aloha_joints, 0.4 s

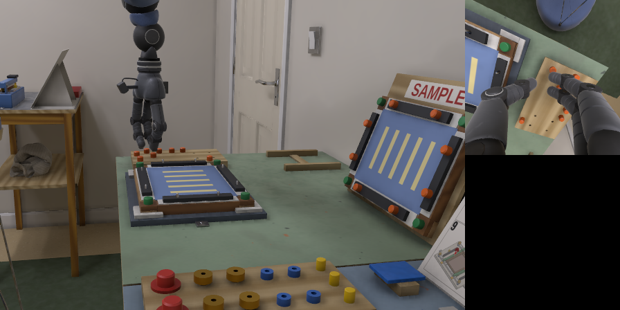R joints 112 7 -106 118 -68 13 78, 546 136 76, 0 0 -100, -54 84 0, 20, tips 0 -22 177, 15 20 178, -15 20 178. Torso joints 625. Base. Camera 721 -1116 339, 3 97 -23, 100 -2 3
[1.949, 0.115, -1.854, 2.062, -1.193, 0.220, 1.369, 0.13, 0.000, -0.022, 0.177, 0.015, 0.020, 0.178, -0.015, 0.020, 0.178, 0.625, 0.000, 0.000, 0.000]

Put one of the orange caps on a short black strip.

[1.939, 0.083, -1.848, 2.066, -1.184, 0.204, 1.335, 0.13, 0.000, -0.022, 0.177, 0.015, 0.021, 0.178, -0.015, 0.021, 0.178, 0.625, 0.000, 0.000, 0.000]
